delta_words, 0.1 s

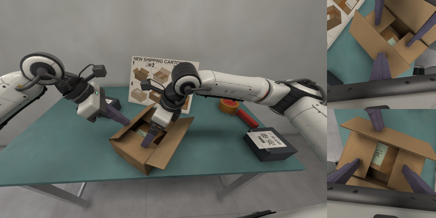R -44 353 278, -37 92 14, 35 0 94, 128. L -147 316 289, 43 88 19, 41 0 -91, 0. Base. Camera 1284, 0 65 76, 100 0 0

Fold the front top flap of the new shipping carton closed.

R left 1 down 1 away 1 tipaway 0 L right 24 down 15 near 15 tipaway 0 B500500500
